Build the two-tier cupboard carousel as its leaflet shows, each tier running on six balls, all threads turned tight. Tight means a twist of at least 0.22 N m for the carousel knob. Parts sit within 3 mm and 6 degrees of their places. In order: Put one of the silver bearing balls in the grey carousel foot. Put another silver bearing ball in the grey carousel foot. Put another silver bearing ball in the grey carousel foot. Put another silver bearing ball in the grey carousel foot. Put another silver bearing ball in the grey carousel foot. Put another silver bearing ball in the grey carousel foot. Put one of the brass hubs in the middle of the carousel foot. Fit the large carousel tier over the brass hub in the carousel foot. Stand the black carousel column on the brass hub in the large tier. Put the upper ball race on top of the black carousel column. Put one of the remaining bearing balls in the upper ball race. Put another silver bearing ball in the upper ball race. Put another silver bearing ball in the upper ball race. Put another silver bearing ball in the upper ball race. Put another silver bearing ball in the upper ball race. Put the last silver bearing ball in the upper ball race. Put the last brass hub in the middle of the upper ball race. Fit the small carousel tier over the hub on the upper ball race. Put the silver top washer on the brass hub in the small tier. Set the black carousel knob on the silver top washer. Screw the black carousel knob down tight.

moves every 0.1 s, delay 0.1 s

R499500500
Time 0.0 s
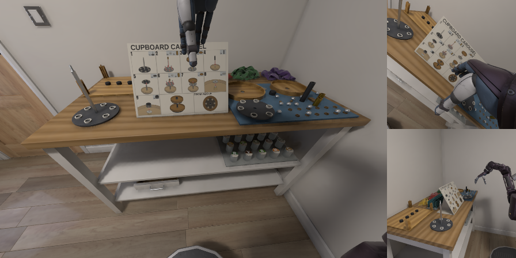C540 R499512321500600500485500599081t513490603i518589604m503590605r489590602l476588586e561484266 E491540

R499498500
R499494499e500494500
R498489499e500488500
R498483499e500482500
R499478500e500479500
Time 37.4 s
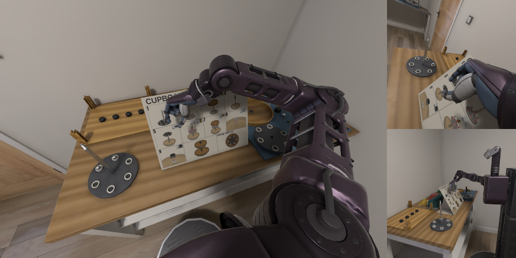C549 R489573323478595478411490545015t513520604i513559605m505536562r491534555l482533550e583553314 E474549

R557516512497513500500
R556515511498514499500
R556515511499515499500
R557515512500517499500
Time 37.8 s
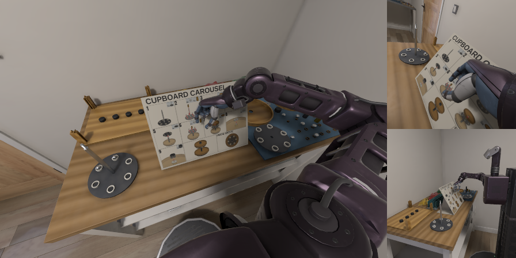C549 R511580328472593477420491560015t513520604i513559605m505536562r491534555l482533550e600550294 E474549

R557514512500518498500e520489452
R557514511500519498500
R556513510500519498500
R557514510499519498500
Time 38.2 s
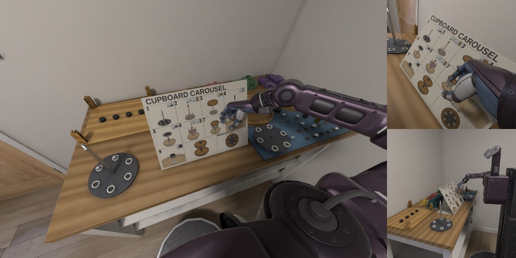C549 R534586334469594484437492577015t513520604i513559605m505536562r491534555l482533550e609546275 E474549

R557514510499519497500
R556514510499520497500
R556514510498521496500
R555514510498520496500
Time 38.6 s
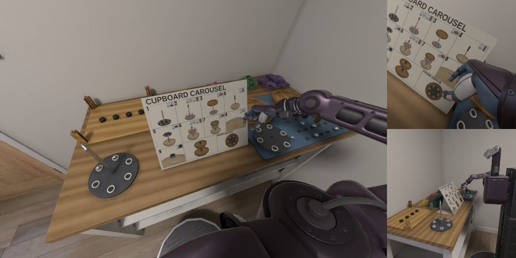C549 R558592338468594491460495591015t513520604i513559605m505536562r491534555l482533550e611542262 E474549

R554515509498520494500e500497490
R554516509498520493500
R552515508498519493500
R551516508497519492500
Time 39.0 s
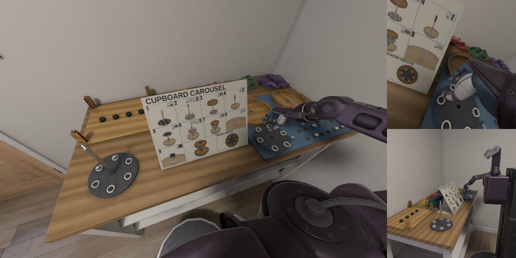C549 R580597342472596497487499599015t513520604i513559605m505536562r491534555l482533550e611540257 E474549

R549516508497519491500
R547517508498518490500
R546517508498518489500
R545518507498518489500
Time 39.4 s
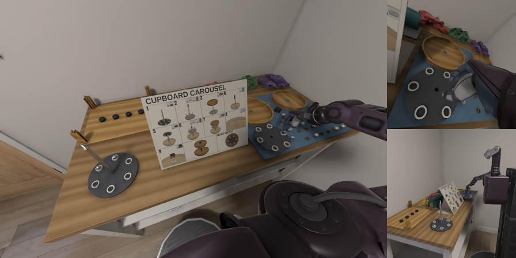C549 R601604345482598499513503599015t513520604i513559605m505536562r491534555l482533550e610537259 E474549

R540518507499516490500
R534517505500513491500
R523516504500510492500
R514514503500507495500
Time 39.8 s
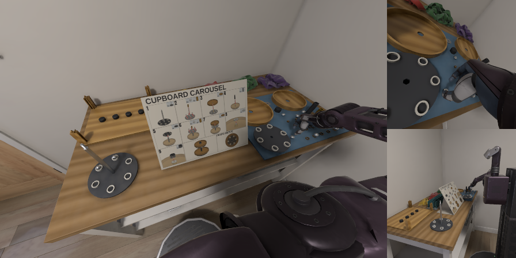C549 R619611347495600500534502594015t513520604i513559605m505536562r491534555l482533550e610537265 E474549

R505510502500503497500
R501505501
hold
hold
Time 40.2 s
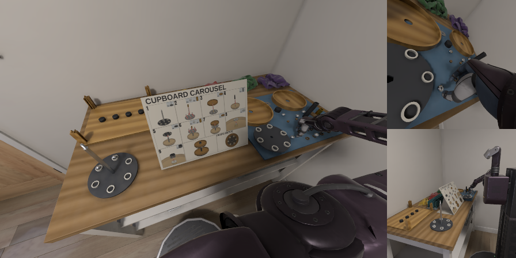C549 R623616348500600500540500592015t513520604i513559605m505536562r491534555l482533550e609538268 E474549

R498500500
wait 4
R497500501
hold
hold
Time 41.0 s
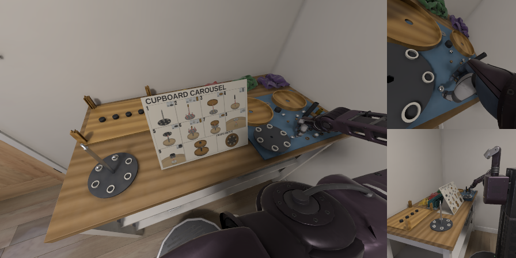C549 R623616348500600500540500592015t513520604i513559605m505536562r491534555l482533550e609538268 E474549

hold
R499508500
R499516500
R499519500
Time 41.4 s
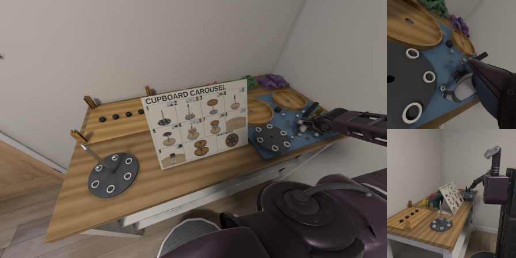C549 R623619348500600500540500592015t513520604i513559605m505536562r491534555l482533550e609540270 E474549

R499516500t500505500i500495500
R499511500
R499506499500501500500i500495500
Rt500504500i500495500
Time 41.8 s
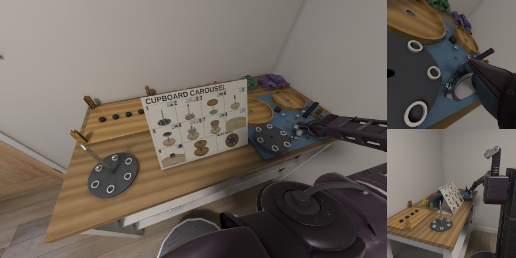C549 R623624348500600500540500592010t513524604i513555605m505536562r491534555l482533550e609541271 E474549

R498501500500500500500t500504500i500495500
R499500500t500501500i500498500
Rt500505499i501494498m500500499l500500499
Rt501509497i502490496m500500497r500500497l500500498
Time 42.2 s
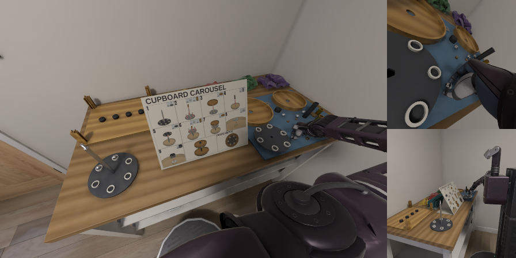C549 R623624348500600500540500592008t513525605i513553606m505536562r491534555l482533550e609542272 E474549

Rt501510496i502490496l501500498
Rt501512497i502489497m500500497l501500498
R496495499500499500500t501512497i501490497m500500497r500500498l501501498
R492485497500497501500r500500498e501494492
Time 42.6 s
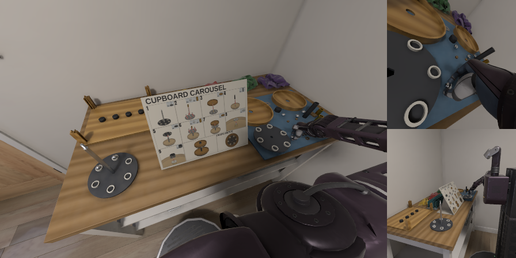C549 R623624348500600500540500592007t513526604i514552605m505537559r491534552l482533548e609542272 E474549

R483477493499492502500i501489497m500500497r500500498l500500498e502491485
R471475488498486503500e501485481
R462478484498482503500m500500497r500500498l500500498e500484482
R460483483498481504500e500487483
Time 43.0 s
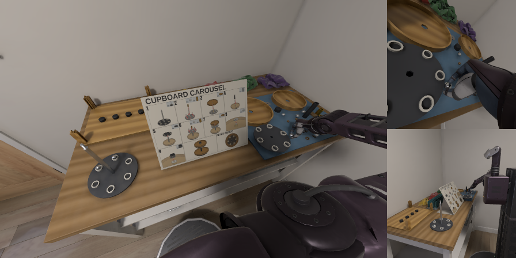C549 R615616345497600498528503596006t513526604i513553606m506537556r492534550l482533546e610538266 E474549

R459485484498480504500
R459488484498480505500m500501498r500501498l500501498
R457489484498479505500
R457490485499480505500
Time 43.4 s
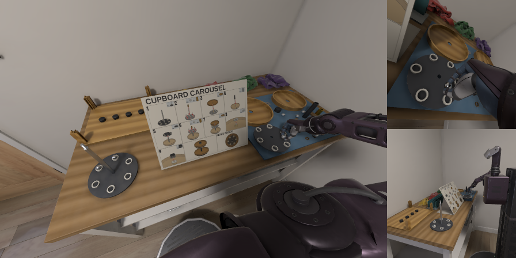C549 R597610337493600494497506600007t513526604i513553606m506538553r492535548l482535543e610533259 E474549

R458491485499480505500
R458493486499480505500
R458494486498479505500r500501499
R458494487498479505500
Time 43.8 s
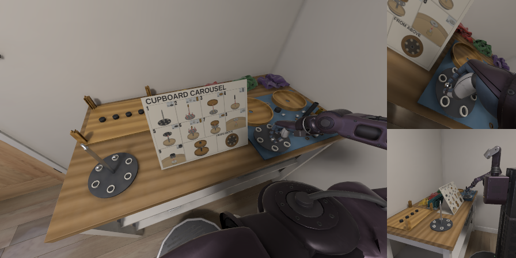C549 R583607332489599491473506596007t513526604i513553606m506538553r492535547l482535543e610534256 E474549

R458495488498480505500
R457496488498480505500
R457497488498480506500
R457498489498481506500
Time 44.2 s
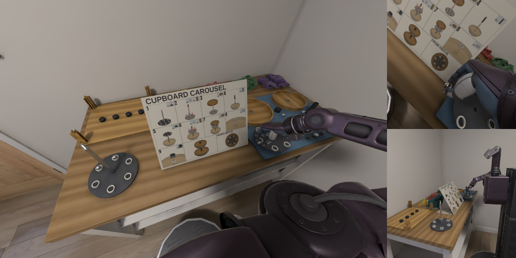C549 R567605327486598485447506584007t513526604i513553606m506538553r492536547l482535543e611537257 E474549

R456499489498481506500
R456500489498480506500
R456500489498480506500
R456501489498481506500
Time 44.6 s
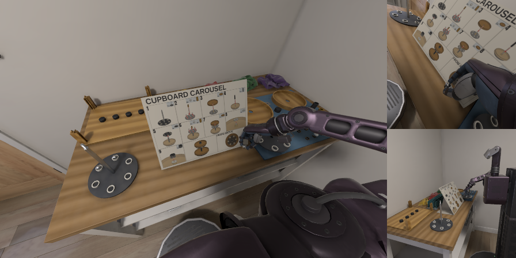C549 R548605321483596477423502564007t513526604i513553606m506538553r492536547l482535543e610542267 E474549

R454502489499481506500
R453503488499481506500
R451503487499481506500
R449504486500481506500
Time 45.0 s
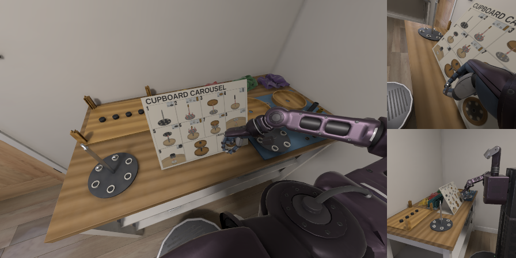C549 R532606317483594472411497545007t513526604i513553606m506538553r492536547l482535543e608546277 E474549

R447505485501481507500
R446505483501481506500
R445505481502481506500
R443505479503482505500
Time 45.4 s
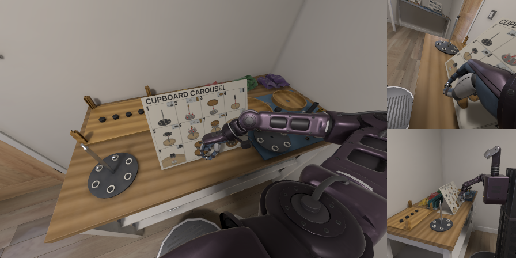C549 R511608310483593468402489519007t513526604i513553606m506538553r492536547l482535543e601553293 E474549

R443505478503483505500e462520543
R444505477504483504500e455518542
R444504478505484504500e449517539
R444504477506485503500e446516535
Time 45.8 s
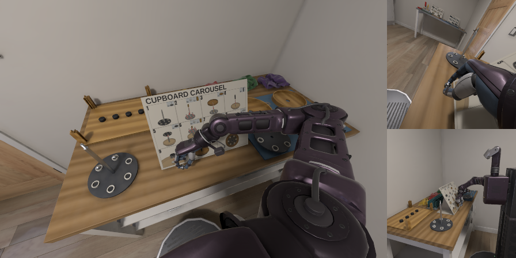C549 R489610302485594468402483494007t513526604i513553606m506538553r492536547l482535543e585562311 E474549

R443504477507486503500e440513532
R443505478507487502500
R444505479508488501500
R443504480509489501500
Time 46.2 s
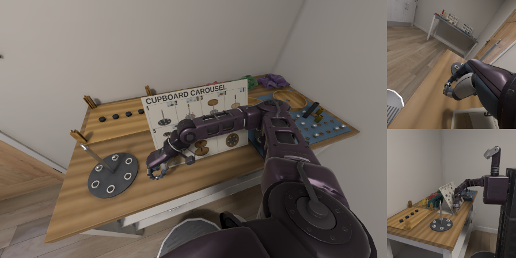C549 R464612292489596475406482471007t513526604i513553606m506538553r492536547l482535543e554568326 E474549

R443504482510490501500
R442504484511492500500
R443504488512495499500e433496498
R444503492513497500500e437493493
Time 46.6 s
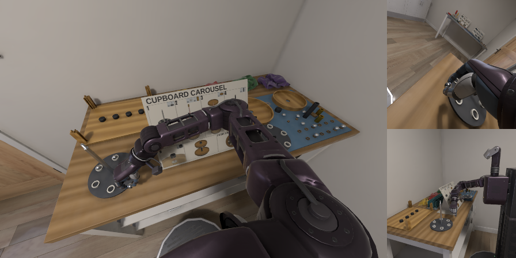C549 R441614286492599488410487458007t513526604i513553606m506538553r492536547l482535543e526569328 E474549

R448503496514500500500e443493489
R452503501515503500500e451494487
R457504505515505501500e458495486
R462504508515507502500
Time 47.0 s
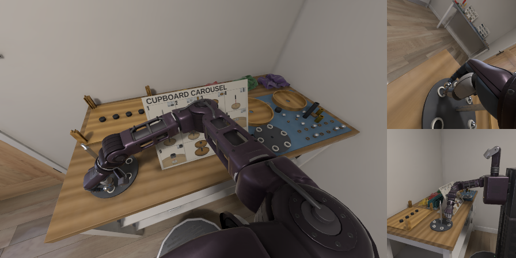C549 R424615286492600504410495457007t513526604i513553606m506538553r492536547l482535543e509567324 E474549

R467505509513508502500
R473507510512508502500
R479510509510507502500
R485512508508505501500
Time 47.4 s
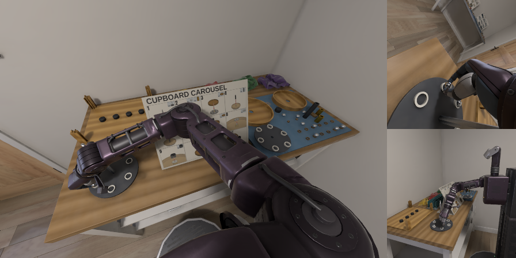C549 R411618290491597522406499465007t513526604i513553606m506538553r492536547l482535543e497567319 E474549

R491512506505503501500t501505499i501494499e494512493
R496511504502502501500t500499500i500499500
R500508501t500498500i500502500
Rt500496500i500504500
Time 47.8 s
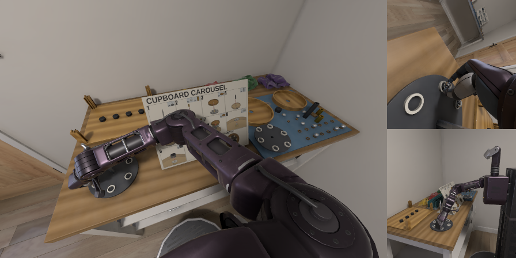C549 R407623292491596528405500468009t513524605i513554606m506538553r492536547l482535543e493571315 E474549

Rt500495500i500506500m500500502r500500501l500500501
R500500499m500497504r500499505l501498502
Rt500498500m500500506r500499504l500498504
Ri500500499m500500505l500499503
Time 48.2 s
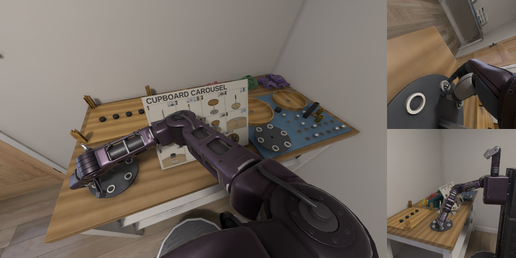C549 R408623292491596528405500469015t513520605i513559606m506536556r492535550l482533545e494571315 E474549

Rm500500505r500498503l500500502
R501500499m500500504r500498503l501500501
Rl500500501
R501500499r500500502l500500501
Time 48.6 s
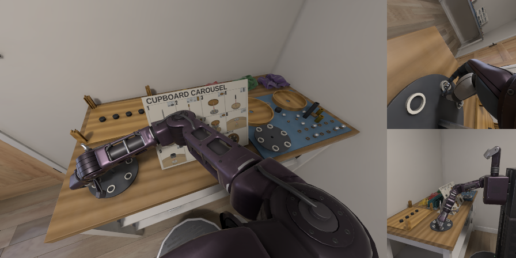C549 R408623292491596528405500468015t513520605i513559605m506537562r492533554l482533547e494571315 E474549

Rl500500501
Rl500500501
Rr500501501l501500502
R500497499
R501487499
R501474499l500500501
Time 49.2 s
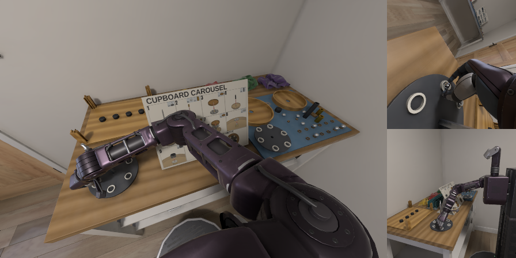C549 R408622292491596528405500469015t513520605i513559605m506537562r492534555l482533549e494571315 E474549

R502460499
R504449500499501500500
R509443500498502500500
R513441500497502501500e510465510
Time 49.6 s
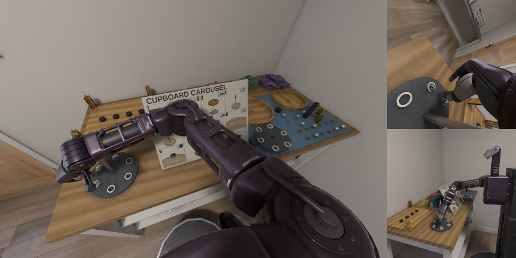C549 R409606292491596527405499469015t513520605i513559605m506537562r492534555l482533550e494563318 E474549

R521443501496503501500e517466512
R529447503494505502500
R539455506491508502500
R546464510490509503500
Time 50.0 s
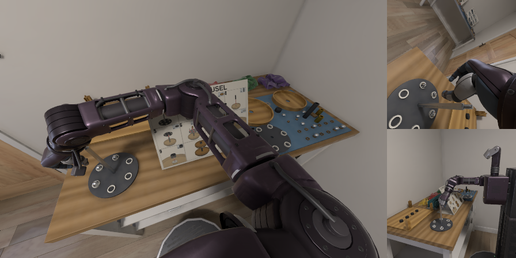C549 R418584293489597521403495475015t513520605i513559605m506537562r492534555l482533550e501551323 E474549

R552474514488511503500
R556482518488512502500
R557488522487514501500
R555491525488514501500e567504505
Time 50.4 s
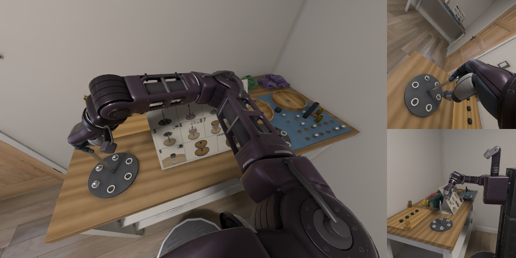C549 R439574299488599508401488491015t513520605i513559605m506537562r492534555l482533550e521549329 E474549

R553493527489514501500e567503499
R552495529489515500500e565501493
R552496531490516499500
R552497531491516499500
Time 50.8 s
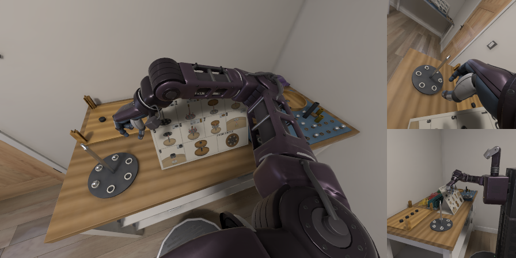C549 R460571310486599495402487513015t513520605i513559605m506537562r492534555l482533550e548550329 E474549

R553499530492516499500
R553502529493516498500
R554503528494517497500
R554504525495518497500
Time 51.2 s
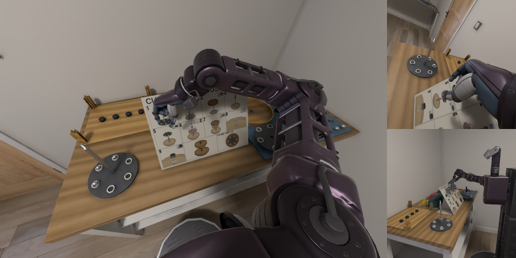C549 R484571323485598487408491539015t513520605i513559605m506537562r492534555l482533550e576551319 E474549

R556506522496518496500
R556507520496518496500
R556509517497518496500
R557510515498519496500
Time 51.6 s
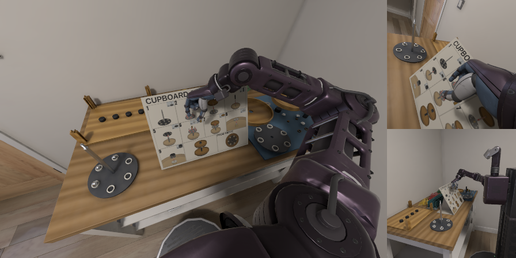C549 R504573331486598485419497558015t513520605i513559605m506537562r492534555l482533550e589551308 E474549

R558511512499519496500
R558512510500519496500
R557513508500519496500
R557513507500519496500e520495456
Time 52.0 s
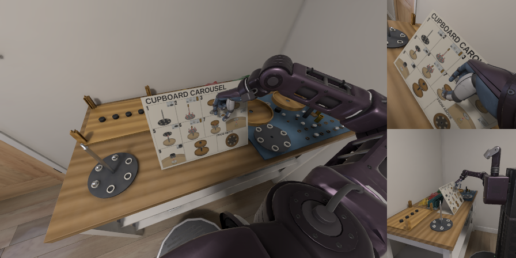C549 R528578336487598487437501578015t513520605i513559605m506537562r492534555l482533550e602549290 E474549

R558513507500519497500e516494456
R558514506501519497500e513494457
R558515505500519497500e509493462
R557514505500519497500e506494467
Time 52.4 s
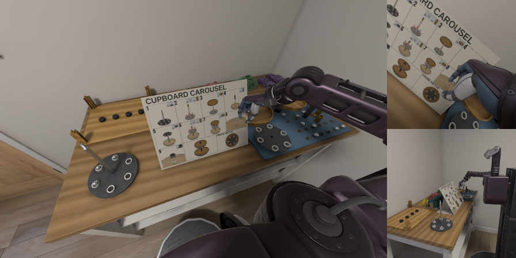C549 R551584339487599491460503591015t513520605i513559605m506537562r492534555l482533550e609546273 E474549

R557514505500520497500e504494471
R557515505501520497500e503497474
R557514505501520497500e502499479
R557514505500519497500
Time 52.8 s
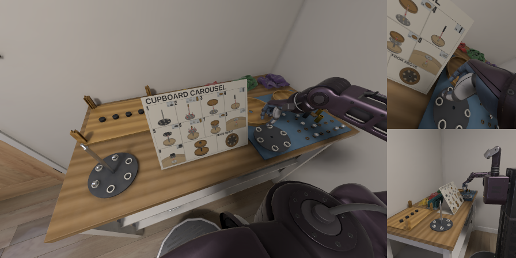C549 R575590341488599495486504599015t513520605i513559605m506537562r492534555l482533550e611544260 E474549

R557515505500520497500
R557515506500520497500
R557514506500520497500
R557514507500520497500
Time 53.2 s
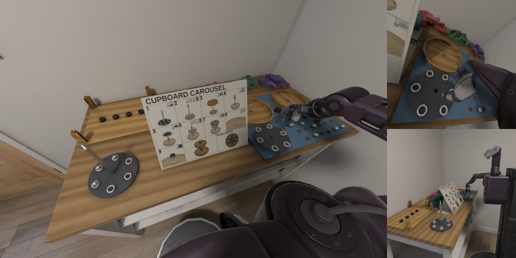C549 R598596343490599497514504599015t513520605i513559605m506537562r492534555l482533550e611543256 E474549

R557514508500521497500e500504509
R556514508499521496500e500507514
R555514509499521496500
R555515509500521496500
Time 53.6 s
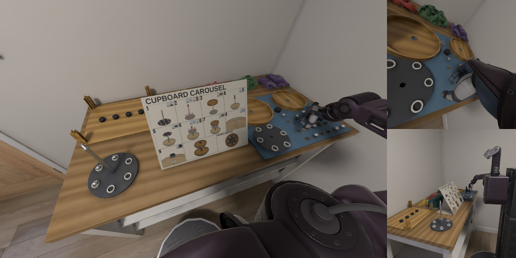C549 R622602346493600498541504591015t513520605i513559605m506537562r492534555l482533550e611544258 E474549

R554516509500521496500
R551516509500520496500
R545516509500517496500
R536515507500514497500
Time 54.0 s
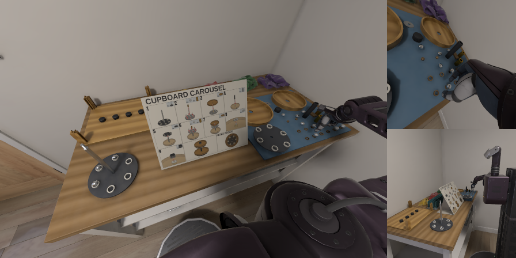C549 R644608349497600499565503576015t513520605i513559605m506537562r492534555l482533550e610547267 E474549

R524515506501510497500
R513514504501506498500
R505510503500503499500
R500505501
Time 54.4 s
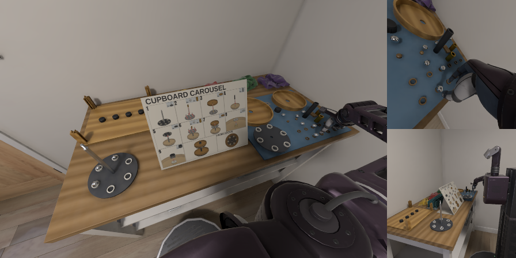C549 R654614351499600500574500568015t513520605i513559605m506537562r492534555l482533550e608550276 E474549

hold
R498500500
hold
hold
hold
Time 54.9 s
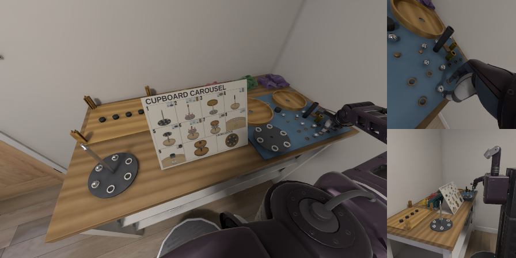C549 R654615351500600500574500567015t513520605i513559605m506537562r492534555l482533550e608550278 E474549

hold
R497499500
R496499500
hold
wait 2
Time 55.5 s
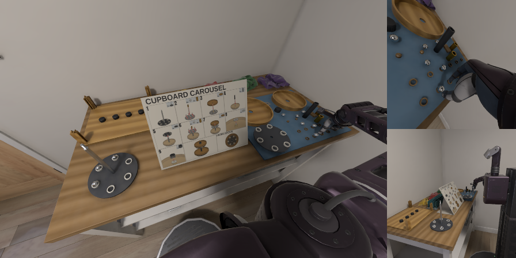C549 R653615351500600500574500567015t513520605i513559605m506537562r492534555l482533550e608550278 E474549

R498507500
R498515500500500499500
R498519500
R498517500t500506500i500496500
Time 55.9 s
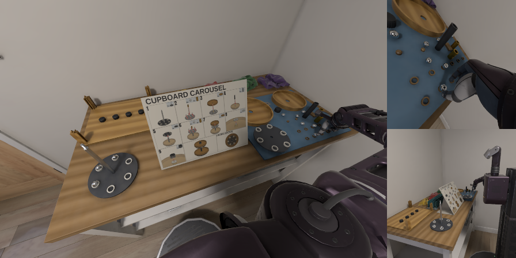C549 R653620351500600500574500567015t513520605i513559605m506537562r492534555l482533550e607551280 E474549

R498511499
R498506500
Rt500505500i500496500
Rt500501500i500496500
